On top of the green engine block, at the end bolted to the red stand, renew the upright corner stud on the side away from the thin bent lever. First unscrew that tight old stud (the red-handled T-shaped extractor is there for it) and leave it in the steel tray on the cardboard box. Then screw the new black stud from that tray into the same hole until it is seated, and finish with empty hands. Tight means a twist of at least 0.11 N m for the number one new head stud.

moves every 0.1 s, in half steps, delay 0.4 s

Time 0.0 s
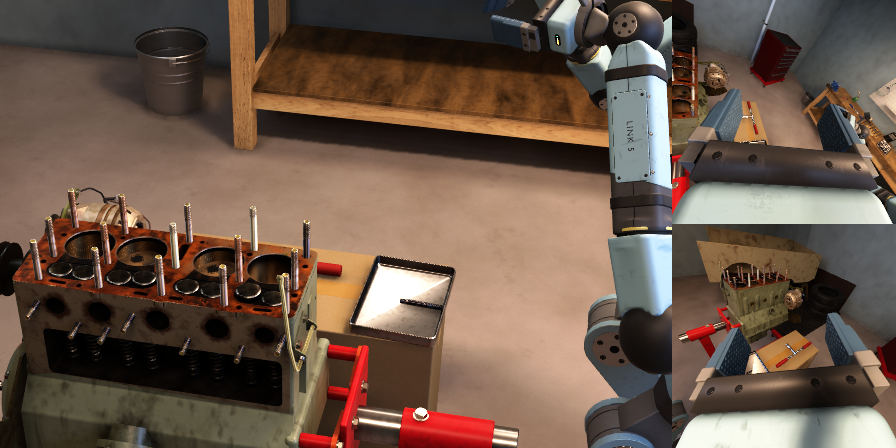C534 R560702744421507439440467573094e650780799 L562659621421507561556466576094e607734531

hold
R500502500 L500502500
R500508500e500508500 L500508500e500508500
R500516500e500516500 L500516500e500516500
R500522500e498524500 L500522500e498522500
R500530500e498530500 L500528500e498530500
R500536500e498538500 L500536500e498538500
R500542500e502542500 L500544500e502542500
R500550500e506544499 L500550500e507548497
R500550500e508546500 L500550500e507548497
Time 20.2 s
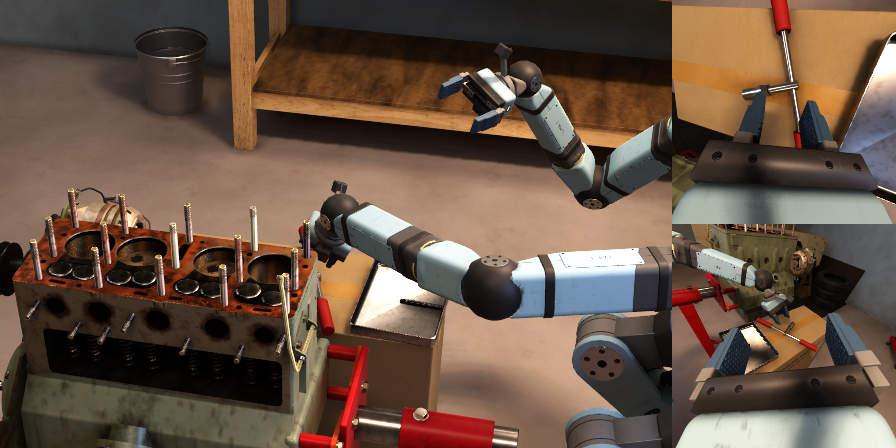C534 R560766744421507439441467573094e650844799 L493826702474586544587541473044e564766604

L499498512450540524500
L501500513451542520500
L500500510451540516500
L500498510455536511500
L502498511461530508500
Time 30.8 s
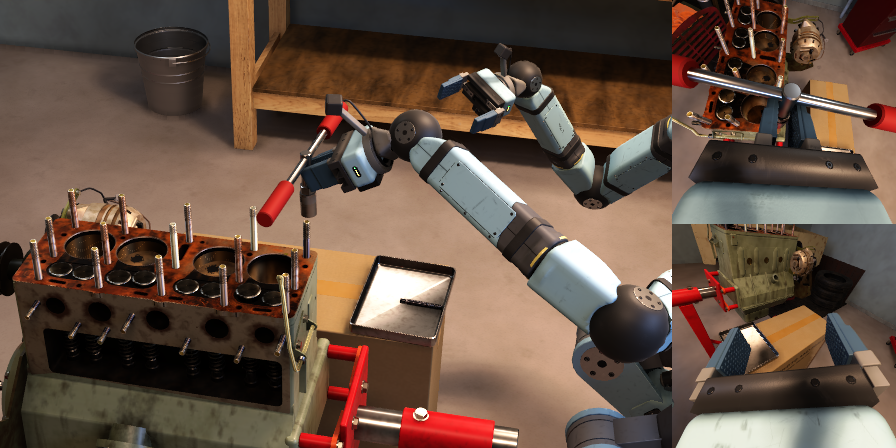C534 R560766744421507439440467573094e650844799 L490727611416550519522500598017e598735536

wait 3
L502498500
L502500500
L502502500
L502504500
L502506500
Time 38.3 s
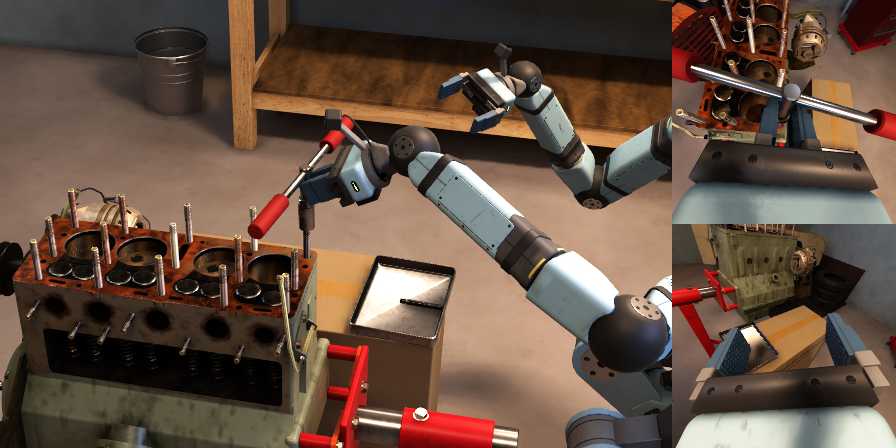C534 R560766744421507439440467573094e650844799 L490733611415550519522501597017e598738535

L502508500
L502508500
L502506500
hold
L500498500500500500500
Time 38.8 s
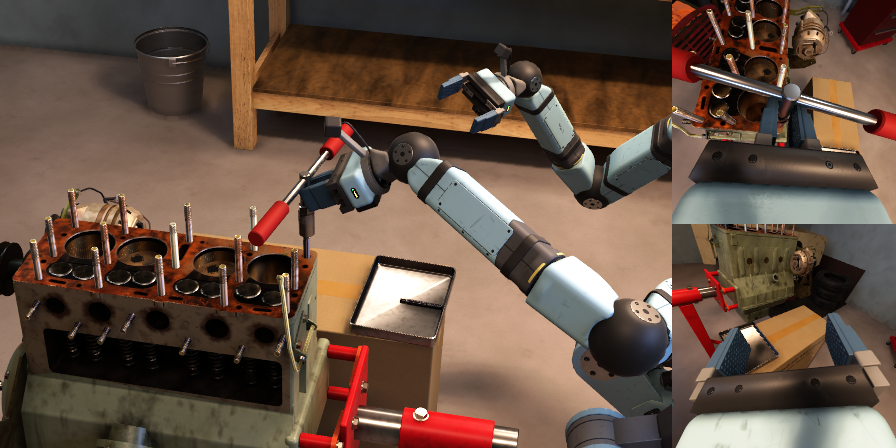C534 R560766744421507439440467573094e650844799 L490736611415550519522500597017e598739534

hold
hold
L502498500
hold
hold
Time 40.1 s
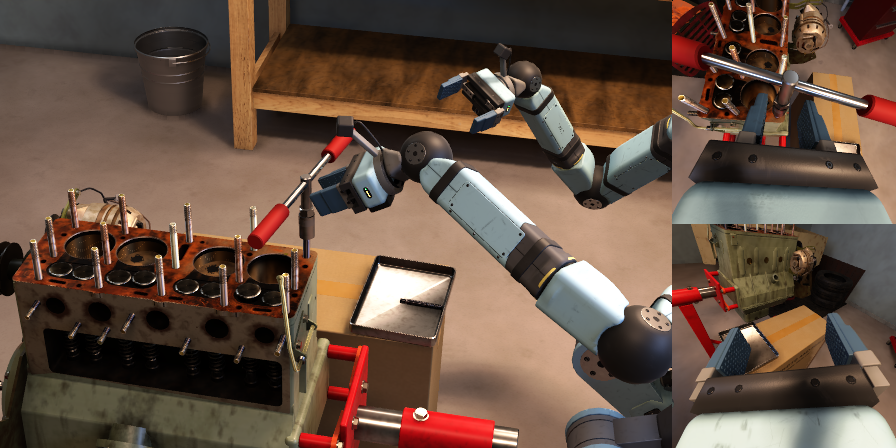C534 R560766744421507439441466573094e650844799 L498731608419555521528504596057e602738531

L451476451476548470500
L446496449479546473500
L456508460486538479500
L475514476491526486500
L485514482492518490500
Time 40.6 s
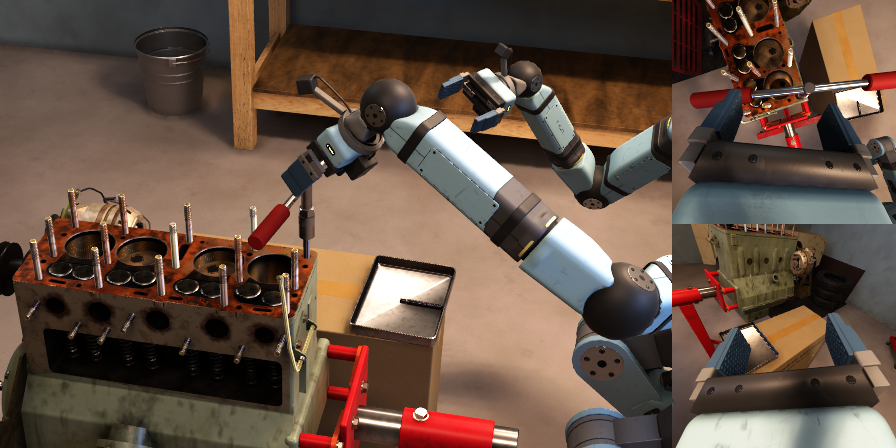C534 R560766744421507439441466573094e650844799 L490717597451582530567514573094e590726549

L485514482494516490500
L483514486494518490500
L485514486494518490500
L492530492496516491500
L498550498497512493500
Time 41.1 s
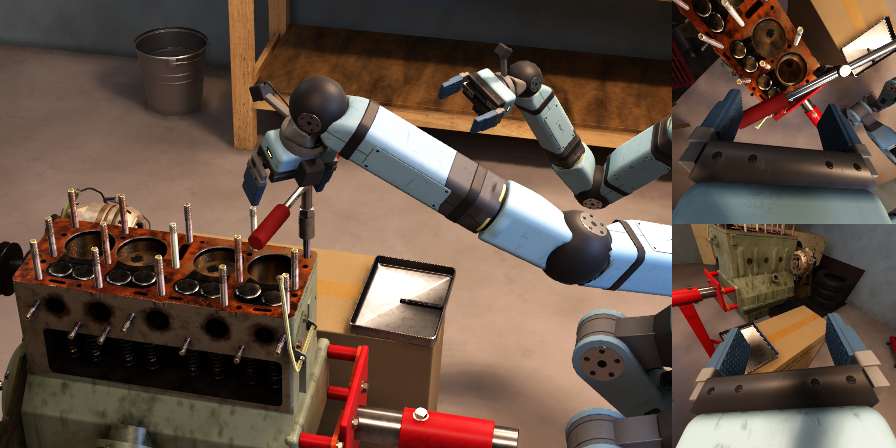C534 R560766744421507439441466573094e650844799 L481719588475591532587507549094e581723568

L501556494497506495500
L501544494498502498500
L500522502
hold
hold
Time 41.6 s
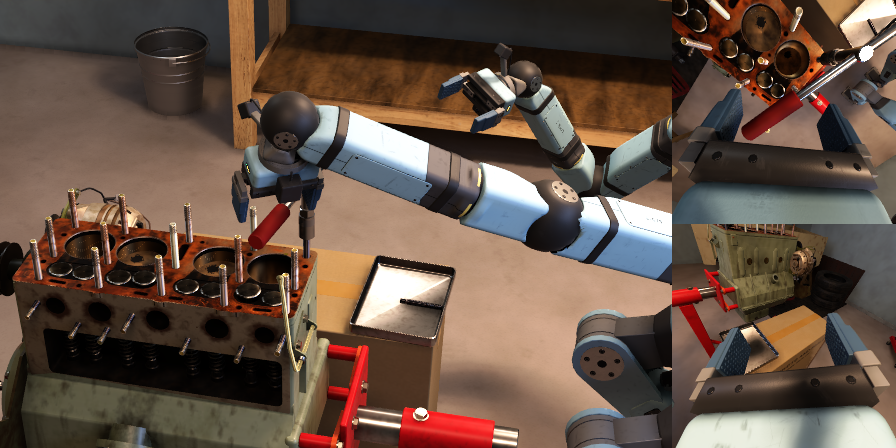C534 R560766744421507439440467573094e650844799 L479728586487594532594501535094e576725575

hold
hold
hold
hold
L498502500
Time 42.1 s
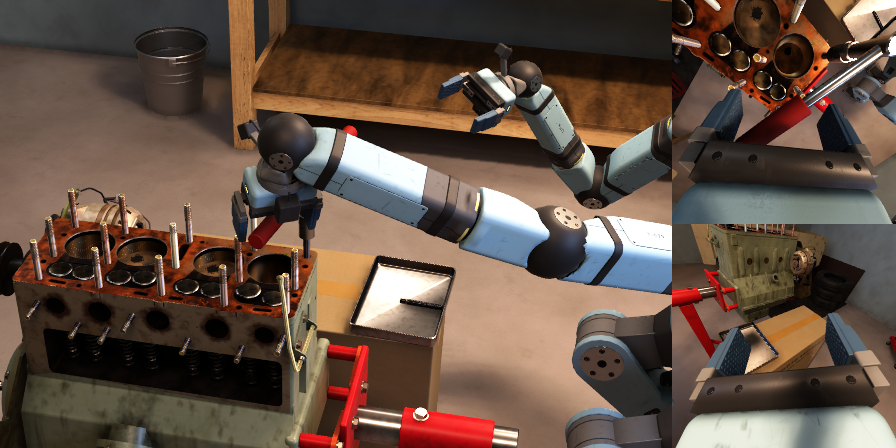C534 R560766744421507439440467573094e650844799 L479732586488594532594500535094e577727572

hold
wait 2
L504498499500482500500
L507498497500464500500
L512498492500454500500
L516500493502450500500
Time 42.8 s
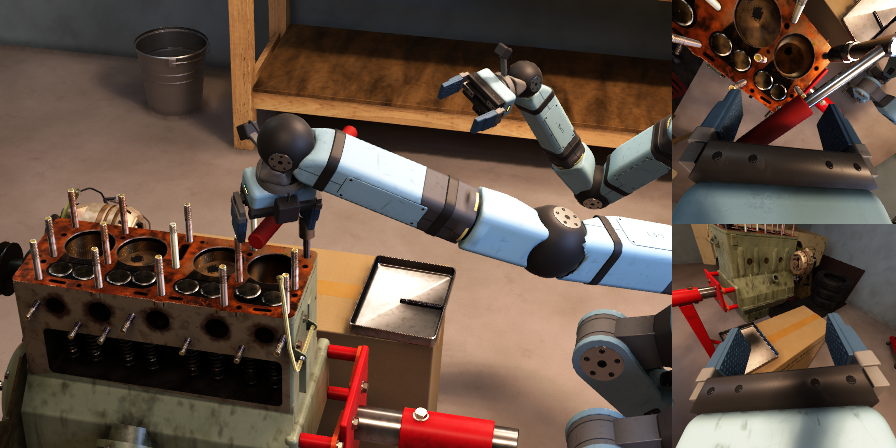C534 R560766744421507439440467573094e650844799 L479732586488594532594500535094e577727573

L518500492502456500500
L520500492500464500500e528496457
L519500496500472500500
L520500494502472498500
L528500496500466498500
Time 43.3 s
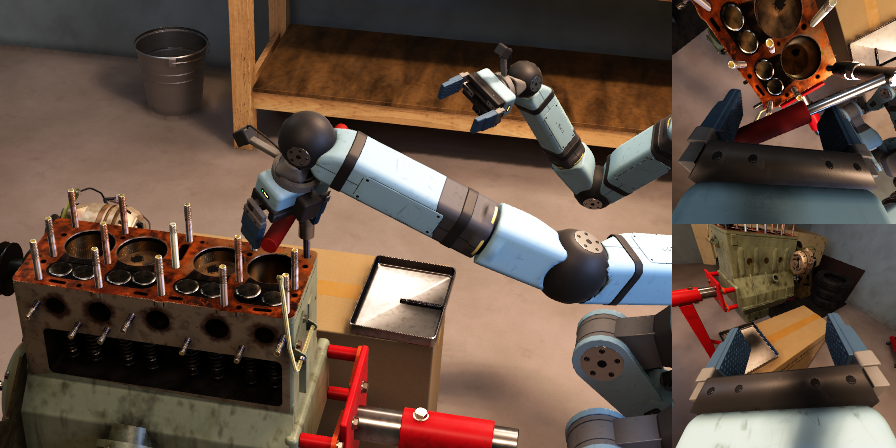C534 R560766744421507439440466573094e650844799 L482732584476594525572500569094e583729557

L534500495500456498500
L542498495503448497500
L548498496503444497500
L551498499503442497500
L555498502503440497500
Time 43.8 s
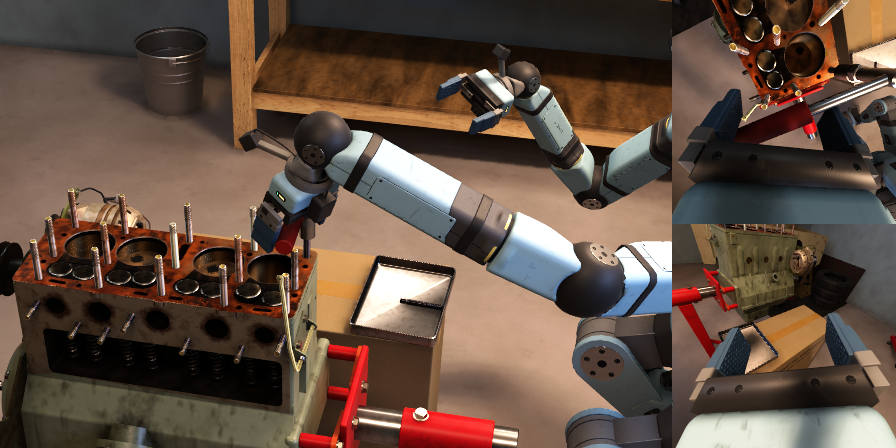C534 R559767744421507439440467573094e650844799 L485732583472594521565502576094e588729551

L556498504502440498500
L558498508505440497500
L555496512505442497500
L546496514505454497500
L532496511505480497500
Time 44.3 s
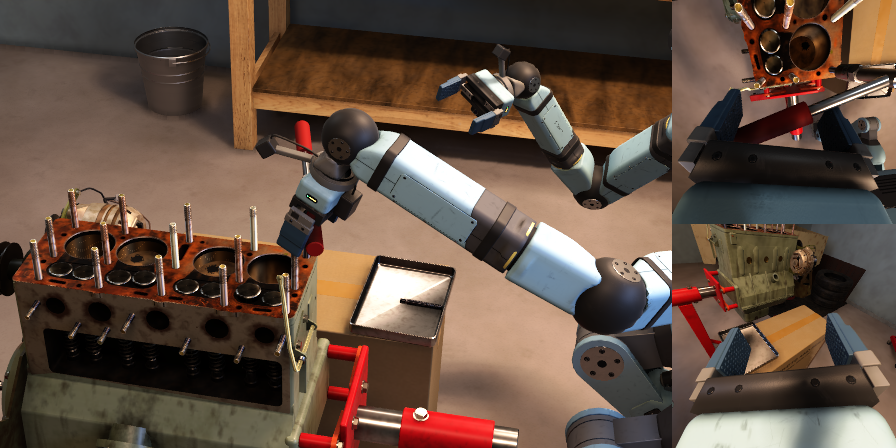C534 R559767744421507439440467573094e650844799 L493732583467594512542503591094e594729543

L519494508505502497500
L513484507505502497500
L513468507
L513444505
L513432505e500464520
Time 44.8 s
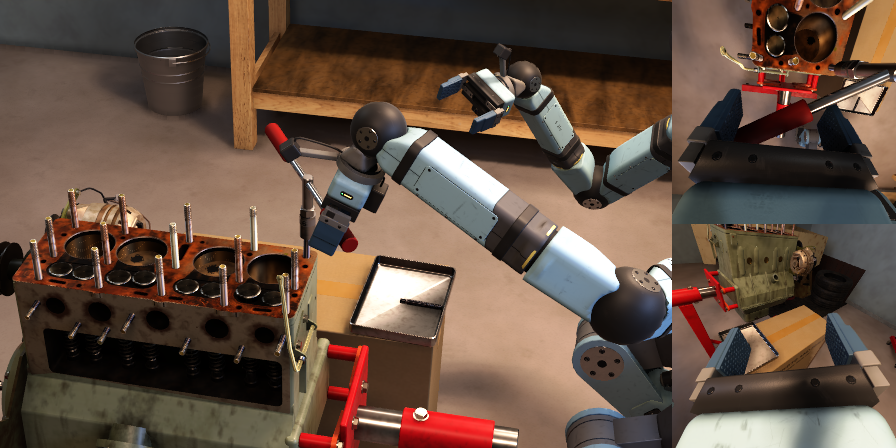C534 R560767744421507439440467573094e650844799 L499732584466594508527502596094e597729539

L509450504
hold
hold
hold
hold
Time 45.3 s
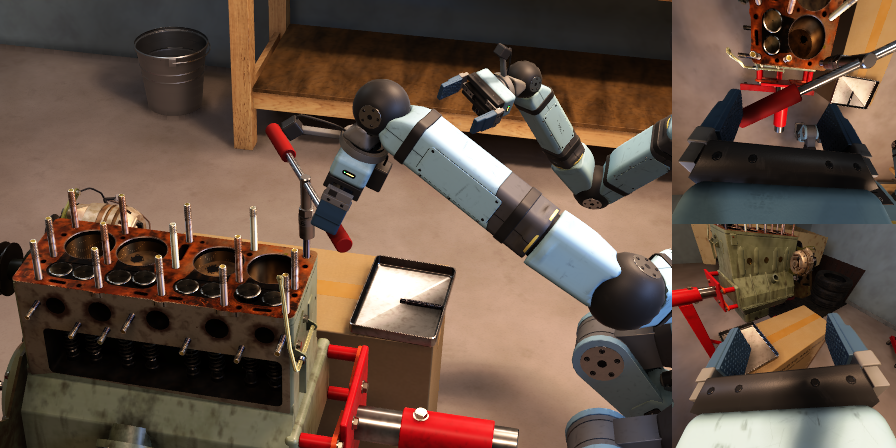C534 R560766745421507439441466573094e650844799 L501721585466594509525500597094e597724543

hold
hold
hold
L477496493500498502460
L449490483501494506460
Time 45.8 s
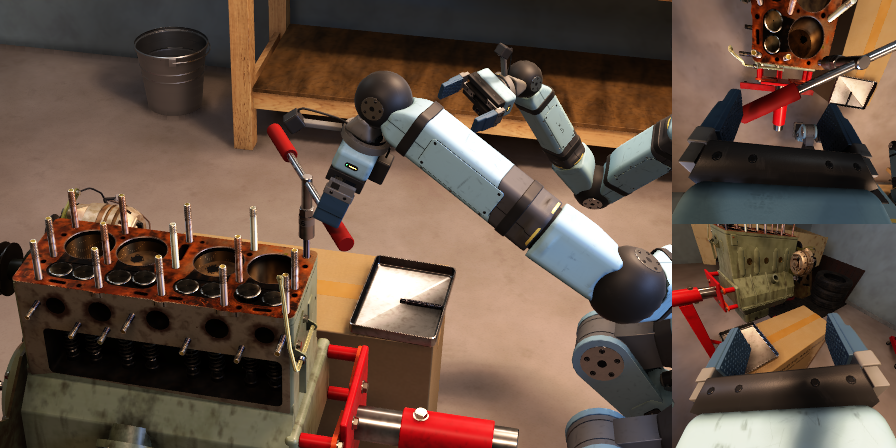C534 R560766744421507439441467573094e650844799 L501721585467594508524500597094e596724543

L425490478503480525460
L417498476503466542460
L443540481505470534460
L477580493504484519470
L518566494
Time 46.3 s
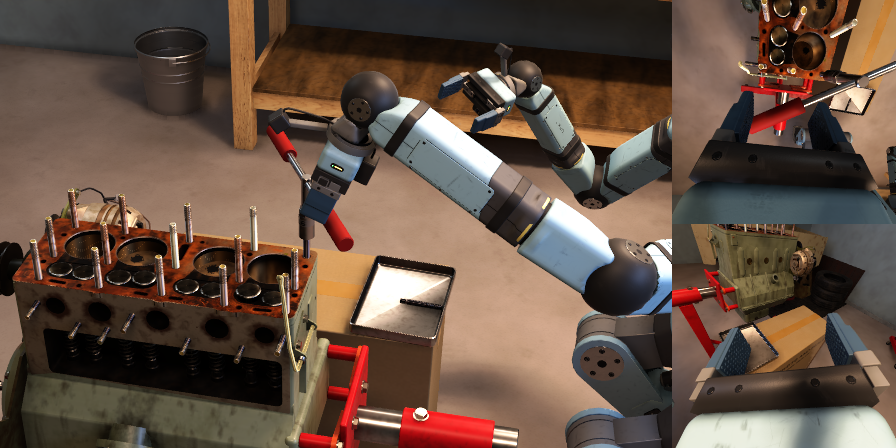C534 R560766745421507439440467573094e650844799 L491720582458591507517501599051e593723547

L554524497500498502500
L588498511501500496500e548504451
L605500527499500494500
L611504555500500492500
L621504594500502490500
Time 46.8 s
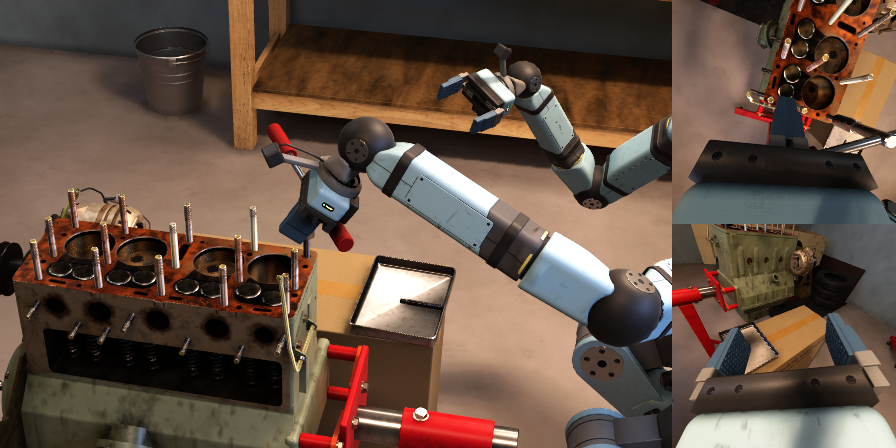C534 R560766744421507439440467573094e650844799 L489731579443582501502500600000e598731537

L611502631e498486508
L583500655499504496500e473466539
L538500674e445454574
L493500683e426452603
L445502678500504502500e418460623
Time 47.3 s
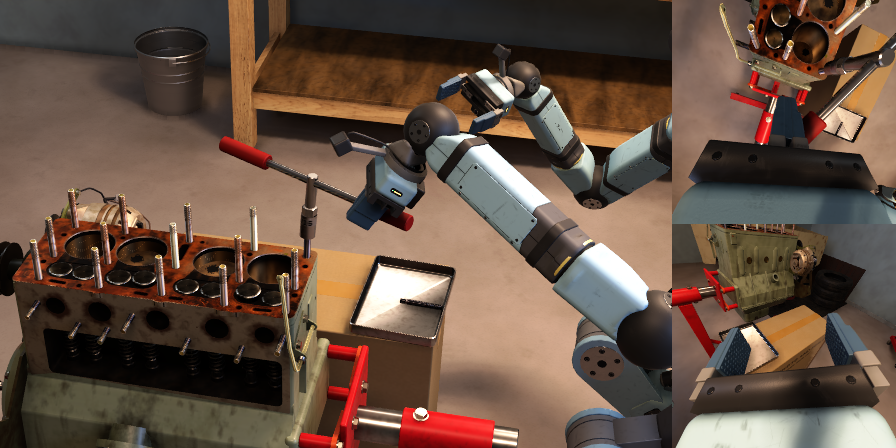C534 R560767744421507439440467573094e650844799 L514732596447584500500500600000e605730531

L400504667501508504500e418474634
L361502629502510509500e424490631
L355492585504512511500e438500615
L418454537504510511500
L488412489
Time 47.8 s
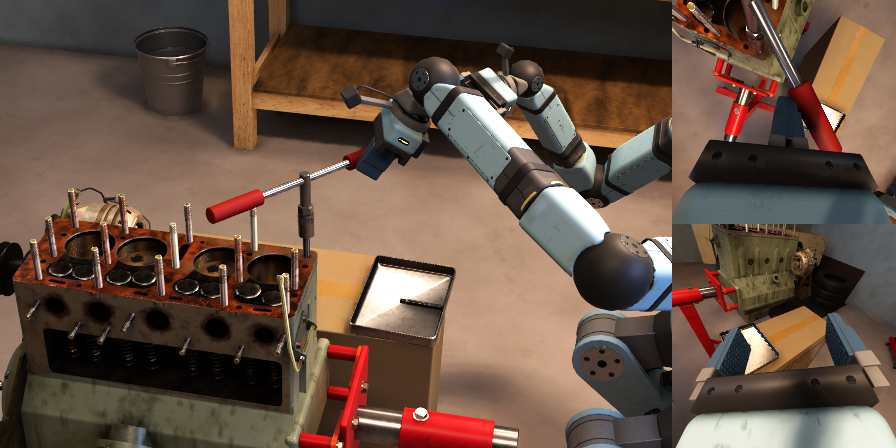C534 R560766744421507439441466573094e650844799 L507733631447585497497501600000e588720557

L511398431
L506428380
L484480357
L466496355
L453498361e517520459
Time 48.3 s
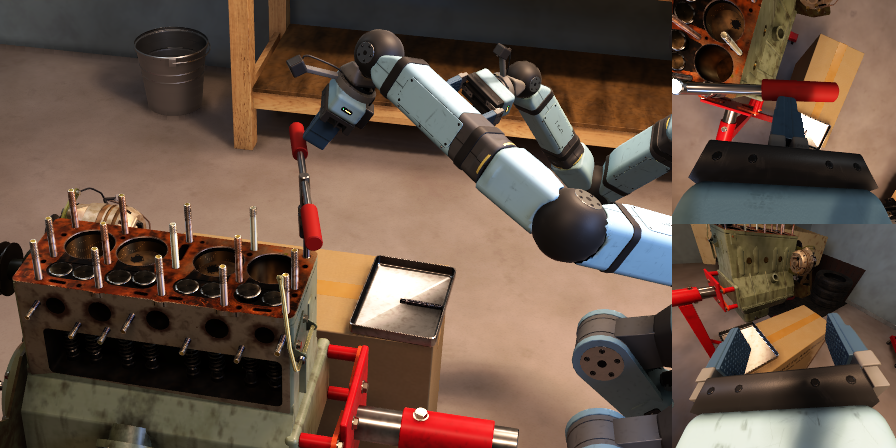C534 R560766745421507439441467573094e650844799 L493720634444583500501500600000e584717567

L442506364e507516477
L440524379
L450542401
L474554441
L503556476
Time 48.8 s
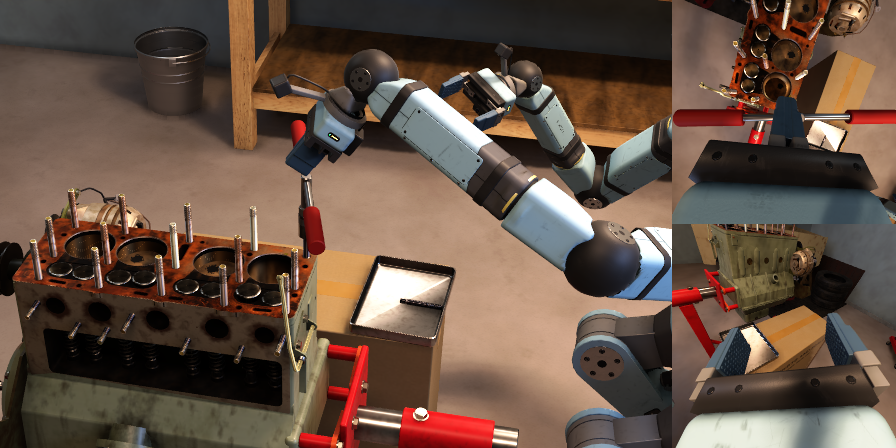C534 R560766744421507439440466573094e650844799 L483718596443582502502500600000e590722553

L550538488
L594516490500500498500
L626502505501500494500
L636502534500500492500e563508438
L641502576498502489500e547494461
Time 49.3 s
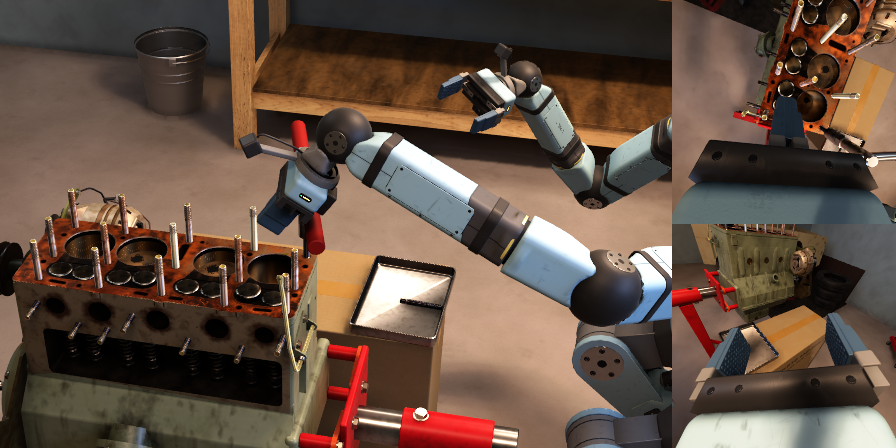C534 R560767744421507439440467573094e650844799 L481731580442582501502500600000e593730543

L636500607498502491500
L604502635499504494500
L567502662
L521500675e439454581
L478500675e428452605
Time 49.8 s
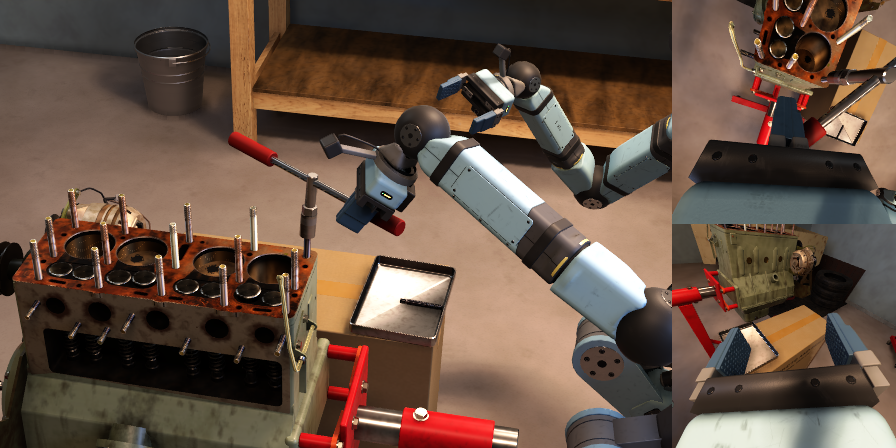C534 R560767744421507439440467573094e650844799 L511732592446584500500500600000e606731531

L434502670500506502500e420462624
L397502656501508504500e420478632
L366500616502508509500e430492624
L360496578503510513500
L402490544
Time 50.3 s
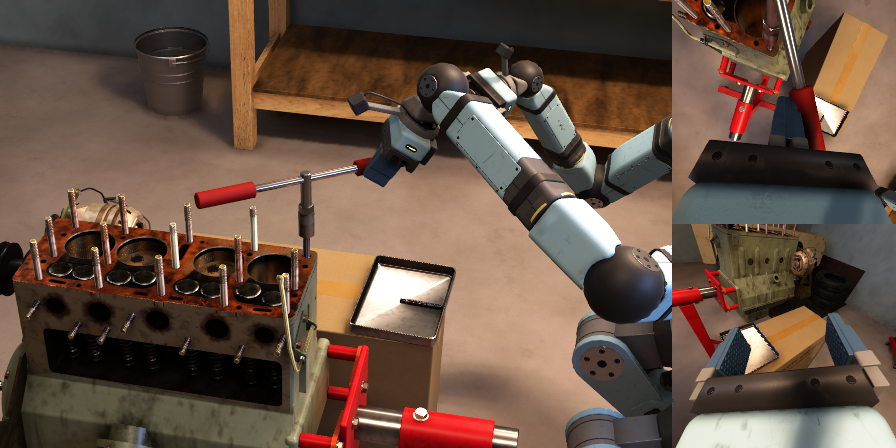C534 R561766743421507439441466573094e650844799 L511732627447585498498501600000e591721551

L458486524
hold
hold
L506444493
L525408471
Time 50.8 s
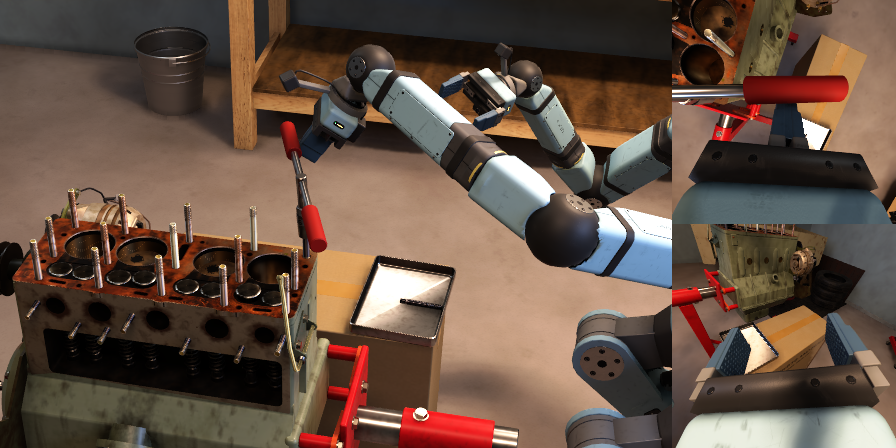C534 R560766744421507439441466573094e650844799 L488734642445584500501501600000e579722572

L523398423
L513404374
L490470359
L464498357e530518439
L453502361e519516459
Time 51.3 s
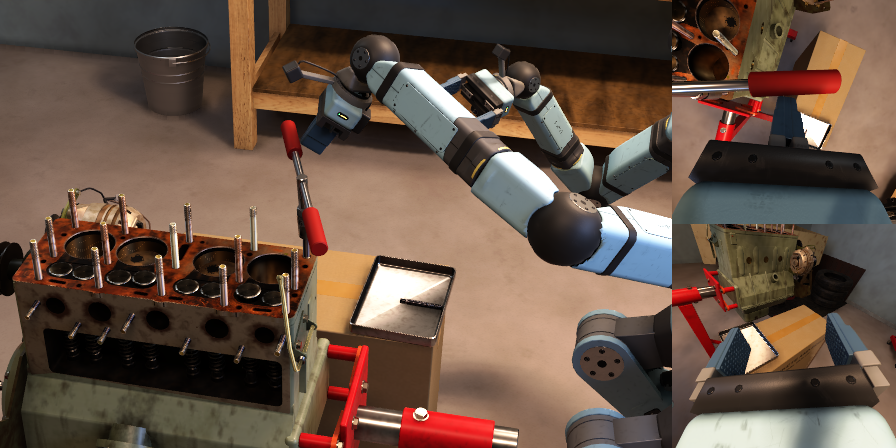C534 R560766745421507439440467573094e650844799 L492721634444583501502500600000e584718567

L448500362
L443524377
L448544401
L474554443
L505554477
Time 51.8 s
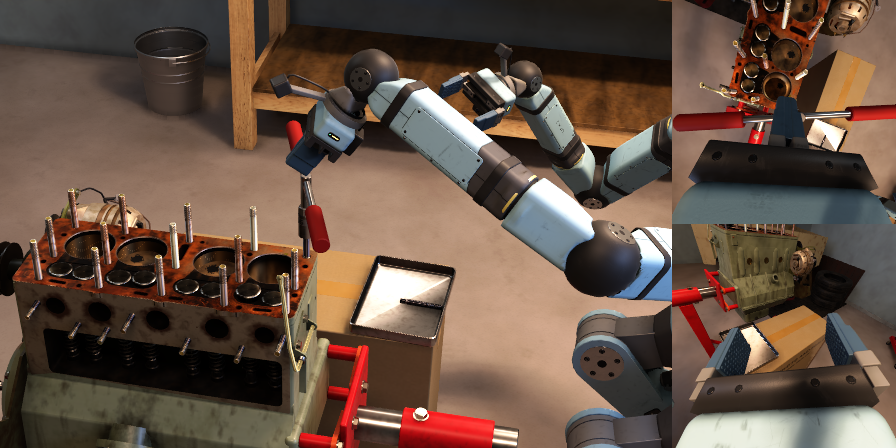C534 R560766744421507439441466573094e650844799 L483718595443582502502500600000e590722553

L552536489
L594514490500500498500
L625502509501500494500e567508427
L635502538500500492500
L639502577498500489500
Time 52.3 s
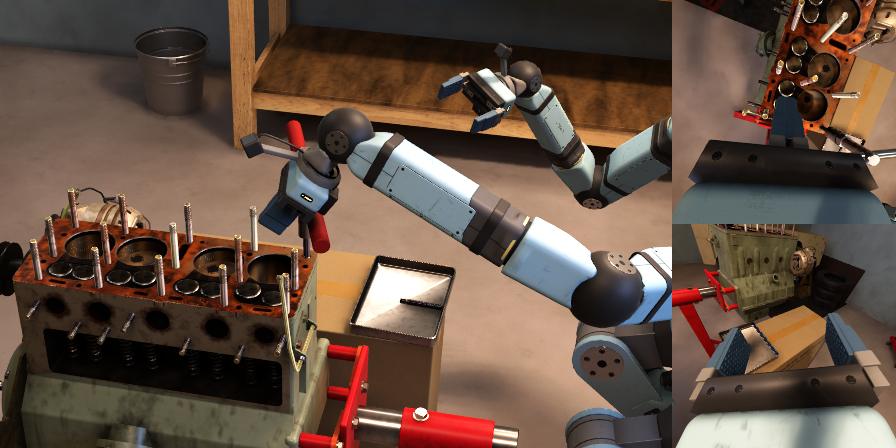C534 R560767744421507439440467573094e650844799 L481731580443582501502500600000e593730543

L630502608500502492500
L597502636499504494500e489474520
L563502661499504494500
L517500674
L477500673500504500500
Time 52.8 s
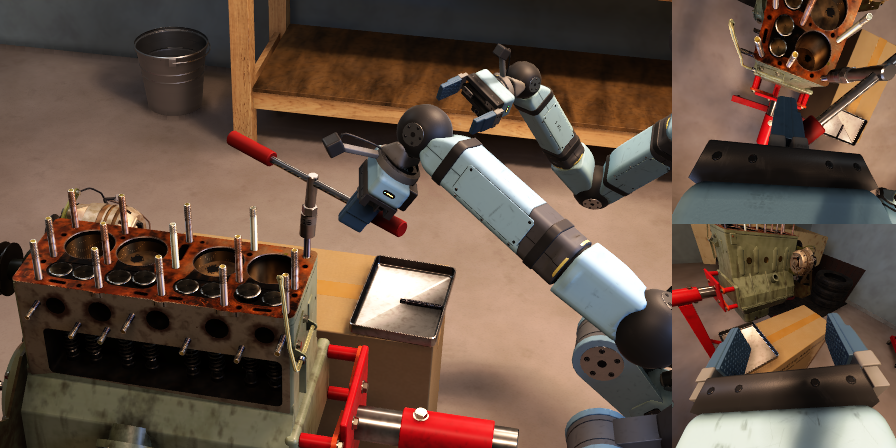C534 R560767744421507439440467573094e650844799 L512732592446584500500500600000e605731531

L433502668500506502500e420462624
L395502651501508504500e425472629
L367502612502510509500e433492620
L363494573504510511500
L419458515
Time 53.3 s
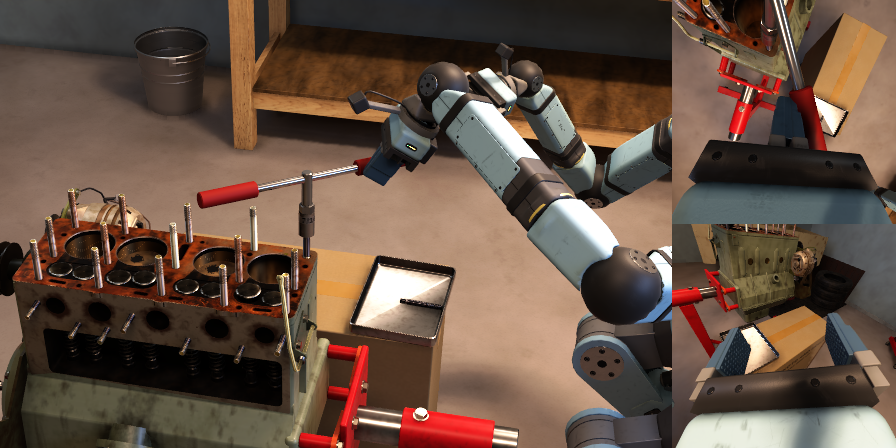C534 R560766743421507439441466573094e650844799 L511732627447585498498501600000e591722552

L489422467
L515428413
L511452384
L489476364500500502500
L469492358e527514442
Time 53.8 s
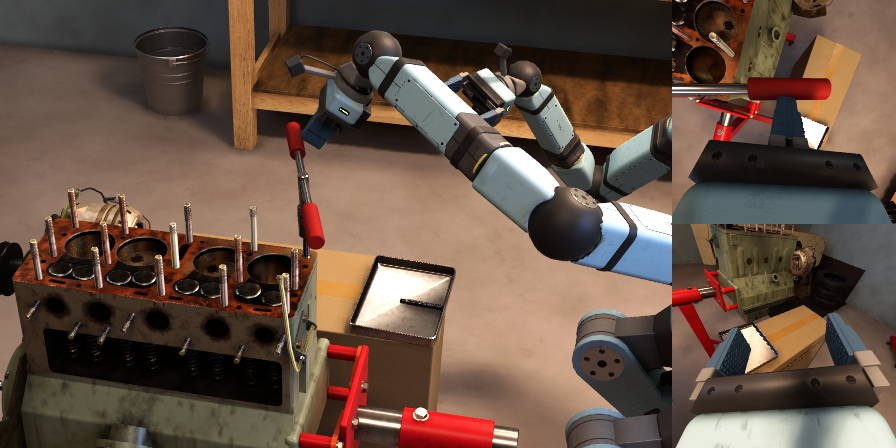C534 R560766745421507439441467573094e650844799 L491724639444583501502500600000e582718570

L455500359e520516457
L446504361e508520473
L445524377e500524482
L452542401
L476554442
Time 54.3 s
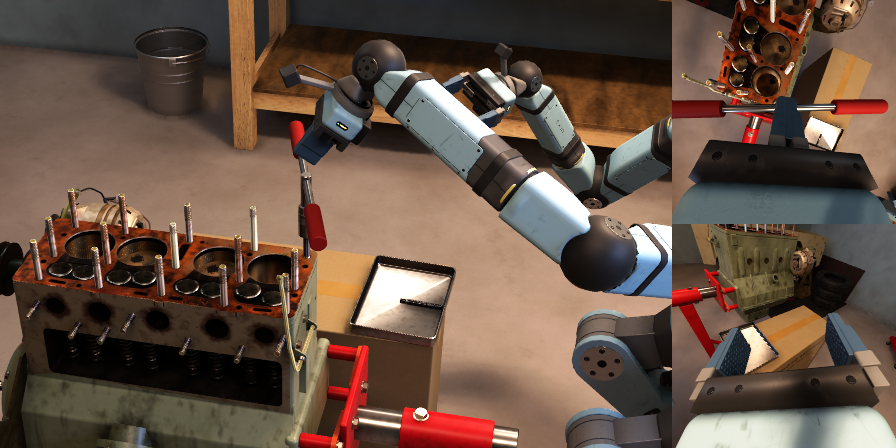C534 R560766744421507439440467573094e650844799 L486717603443582501502500600000e590721554

L505558479
L551538491500500500500
L594514492500500498500
L623500508499500494500
L635502538500500492500e560506441
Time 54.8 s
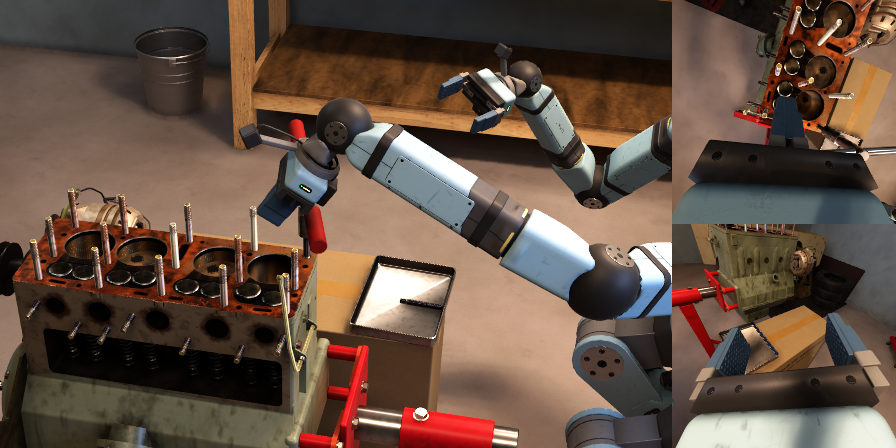C534 R560766744421507439440467573094e650844799 L478729581443582501502500600000e591729547

L639502577500502490500e545498463
L630502608500502492500e519492488
L595502637e487476522
L559502662499504496500e460464553
L516502671e437458582
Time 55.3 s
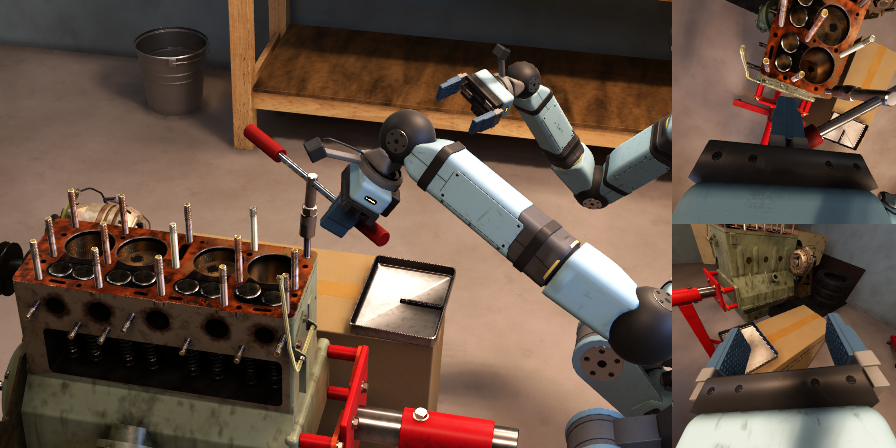C534 R560767744421507439440467573094e650844799 L506731587446584501501500600000e605732531

L476500669e426458605
L434502664500506502500e420466622
L396502649501508504500e423478629
L366502608503508507500e430494622
L363494566504508511500e447502603
